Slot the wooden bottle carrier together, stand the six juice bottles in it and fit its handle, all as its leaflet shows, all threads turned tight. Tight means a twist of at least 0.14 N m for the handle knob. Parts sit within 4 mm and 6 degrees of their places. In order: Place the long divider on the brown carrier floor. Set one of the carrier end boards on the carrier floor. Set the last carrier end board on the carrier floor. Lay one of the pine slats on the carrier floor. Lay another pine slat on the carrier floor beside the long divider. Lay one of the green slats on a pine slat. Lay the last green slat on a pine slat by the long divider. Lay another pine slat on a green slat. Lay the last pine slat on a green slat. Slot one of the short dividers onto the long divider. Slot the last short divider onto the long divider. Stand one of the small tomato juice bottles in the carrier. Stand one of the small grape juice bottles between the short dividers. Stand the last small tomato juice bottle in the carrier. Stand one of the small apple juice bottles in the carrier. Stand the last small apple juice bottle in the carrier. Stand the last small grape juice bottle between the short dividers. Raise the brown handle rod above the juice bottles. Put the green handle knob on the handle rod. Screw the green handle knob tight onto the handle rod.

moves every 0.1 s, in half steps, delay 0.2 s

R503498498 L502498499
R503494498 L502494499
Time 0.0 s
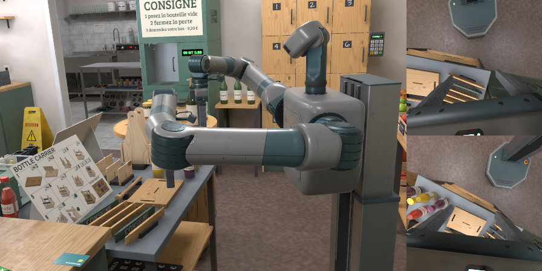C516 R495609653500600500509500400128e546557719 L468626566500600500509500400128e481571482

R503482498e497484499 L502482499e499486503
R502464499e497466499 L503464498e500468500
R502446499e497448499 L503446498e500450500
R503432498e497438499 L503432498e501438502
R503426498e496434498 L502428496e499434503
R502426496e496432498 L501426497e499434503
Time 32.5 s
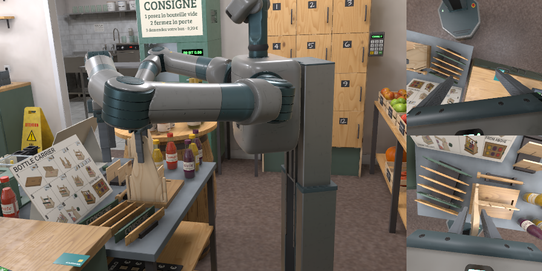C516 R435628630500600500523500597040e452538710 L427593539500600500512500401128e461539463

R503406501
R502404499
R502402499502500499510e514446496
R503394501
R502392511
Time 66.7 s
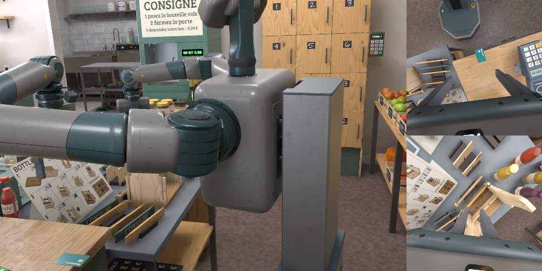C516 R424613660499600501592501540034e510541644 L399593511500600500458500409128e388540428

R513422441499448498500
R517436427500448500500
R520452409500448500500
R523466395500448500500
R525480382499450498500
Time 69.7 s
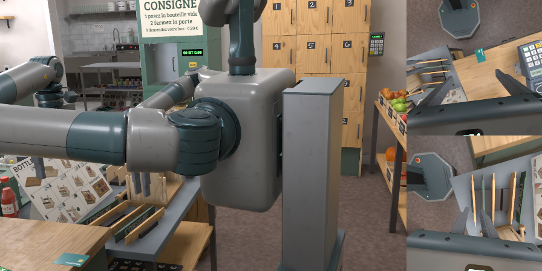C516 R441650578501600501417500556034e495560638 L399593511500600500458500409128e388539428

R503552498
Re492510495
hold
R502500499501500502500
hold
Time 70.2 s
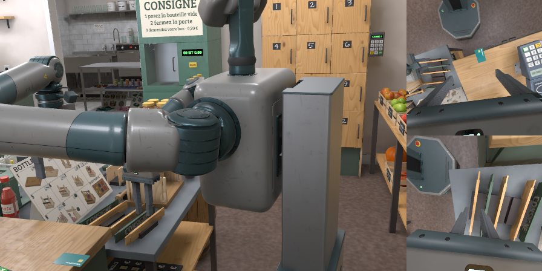C516 R441664578500600500410500544034e494566637 L399593511500600500458500409128e388540428

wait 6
R500498500
hold
hold
R502500499
hold
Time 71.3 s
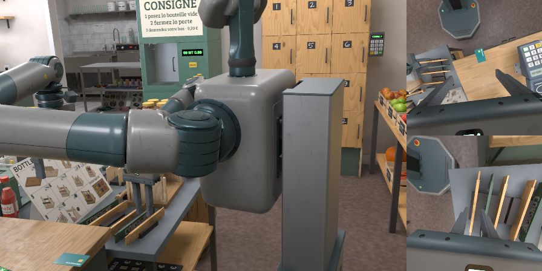C516 R441664578500600500410500544034e494565637 L399593511500600500458500409128e388540428

hold
R504512500
R504526500
R504546500
R503554501
R503550501
R502538499
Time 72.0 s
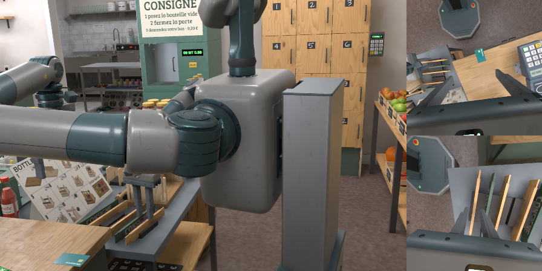C516 R442668578500600500410500544034e493569637 L399593511500600500458500409128e388540428

R502522499
hold
hold
hold
R502498499500500500466
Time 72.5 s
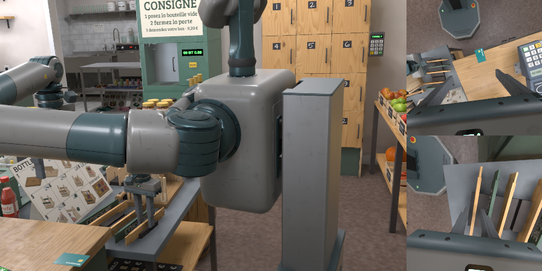C516 R442675578500600500410500544034e493572636 L399593511500600500458500409128e388540428

hold
hold
hold
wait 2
R501484497
R503470501
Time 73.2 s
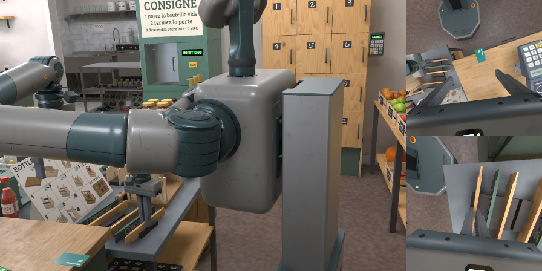C516 R442675578500600500410500544008e493572636 L399593511500600500458500409128e388540428

R511448510500498500500
R524436525
R546426549500494500500e564448536
R566426575500492500500e596444547
R579426593500490500500e619440550
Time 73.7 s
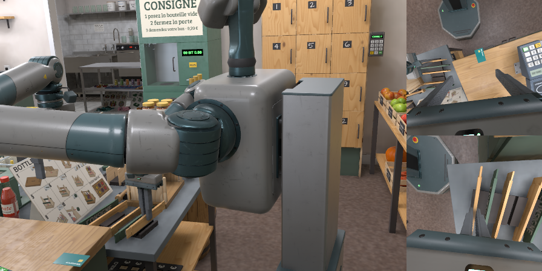C516 R444666582500600500410500543008e498567640 L399593511500600500458500409128e388540428

R586428600499490498500e633448546
R582428605501490497500
R573430610501488497500
R559434618502488499500
R546438627502488499500
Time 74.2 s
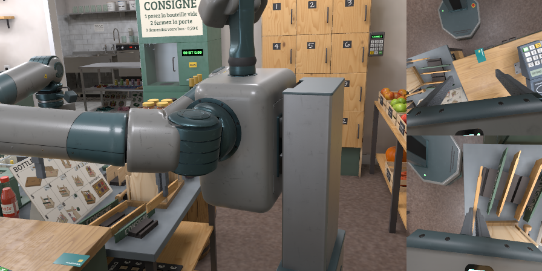C516 R459652602500600500407500537008e525556649 L399593511500600500458500409128e388540428

R529446634500488500500
R512450640500488500500
R496458642502490499500e542484500
R486462644502490499500e516486500
R478470642502490499500e497484499
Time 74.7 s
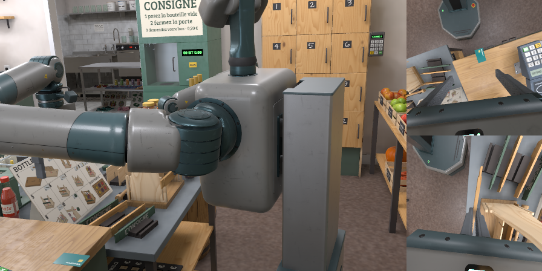C516 R465641628500600499404500529008e544553651 L400593511500600500458500409128e388540428

R471480631503490501500
R475502594
R479520555503496501500
R487524522
hold
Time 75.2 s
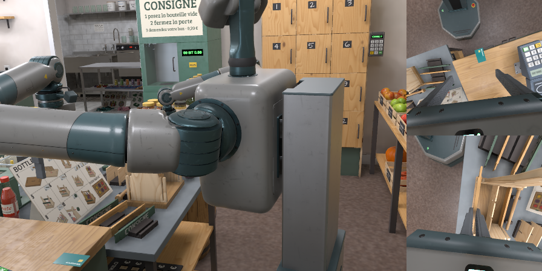C516 R460640651500600499403500524008e543551651 L399593511500600500458500409128e388540428

hold
hold
hold
hold
hold
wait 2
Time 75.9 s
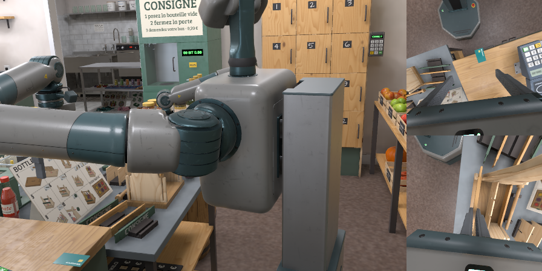C516 R459642652500600500403500523008e542552651 L399593511500600500458500409128e388540428

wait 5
R502500496
R502504496
R502508496
R502512496
R501512497
R501512497
R501512497
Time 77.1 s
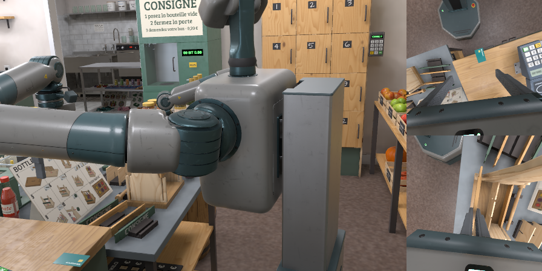C516 R459644652500600500403500523008e541553651 L399593511500600500458500409128e388540428

R501510497
hold
hold
hold
hold
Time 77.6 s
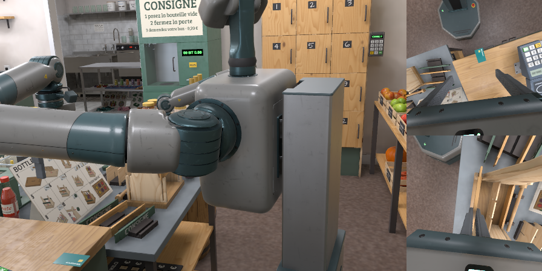C516 R459646652500600500403500523008e541554651 L399593511500600500458500409128e388540428

R501512497
R502526499
R502544499
R502556499
R502564496
R501568497501500502500
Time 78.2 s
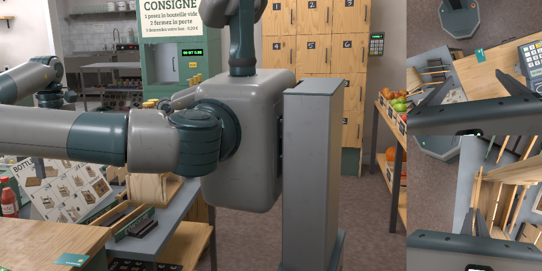C516 R459652652500600500403500523008e540556651 L399593511500600500458500409128e388540428

R501568497
R502566499
R502560499e477520497
R502550499
R501530497
